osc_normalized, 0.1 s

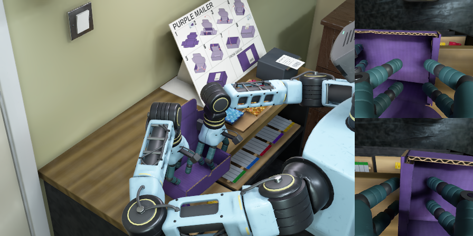R 468 -37 817, 0 0 -100, -14 99 0, 33, tips 18 -24 131, 19 25 131, -19 25 131, -19 -23 131. L 460 119 874, 1 -20 -98, -4 98 -20, 27, tips 19 20 131, 19 -23 131, -19 -23 131, -19 20 130. Base. Camera -275 907 1879, 54 -58 -61, -73 -69 1

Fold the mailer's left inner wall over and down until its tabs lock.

[0.000, 0.000, 0.000, 0.000, 0.000, 0.000, 0.37, 0.000, 0.000, 0.000, 0.000, 0.000, 0.000, 0.000, 0.000, 0.000, 0.000, 0.000, 0.000, 0.001, 0.001, 0.027, 0.000, 0.000, 0.000, 0.31, 0.000, 0.000, 0.000, 0.000, 0.000, 0.000, 0.000, 0.000, 0.000, 0.000, 0.000, 0.000, 0.000, 0.000, 0.000]
